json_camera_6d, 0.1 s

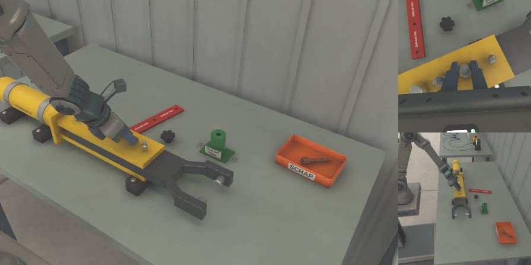R -180 11 1002, 44 41 80, 62 51 -60, 21. Base. Camera 764, 3 -78 -63
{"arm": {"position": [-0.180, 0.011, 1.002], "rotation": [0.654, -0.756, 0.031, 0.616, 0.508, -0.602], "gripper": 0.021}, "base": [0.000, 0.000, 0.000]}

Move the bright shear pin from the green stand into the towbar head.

{"arm": {"position": [-0.181, 0.014, 1.003], "rotation": [0.656, -0.754, 0.036, 0.617, 0.508, -0.602], "gripper": 0.000}, "base": [0.000, 0.000, 0.000]}
